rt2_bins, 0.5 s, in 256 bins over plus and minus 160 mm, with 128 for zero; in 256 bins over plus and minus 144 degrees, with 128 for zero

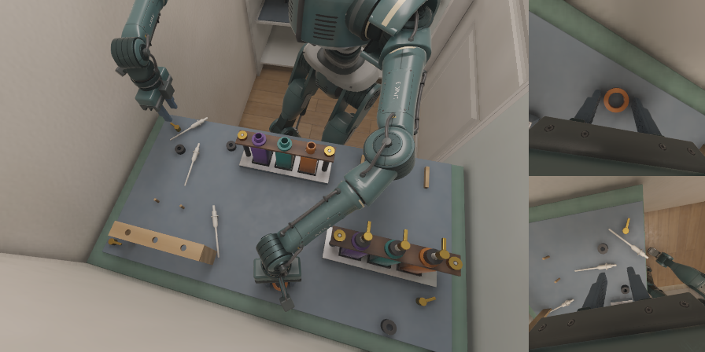R 559 -120 180, 0 0 -100, -78 -63 0, 36. L 620 434 23, 15 21 -97, 79 -61 0, 55. Base. Camera 608 463 783, -19 -36 -91, -77 64 -9

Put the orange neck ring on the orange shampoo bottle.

0 128 128 128 128 128 128 171 128 128 137 128 128 128 171 128 128 128
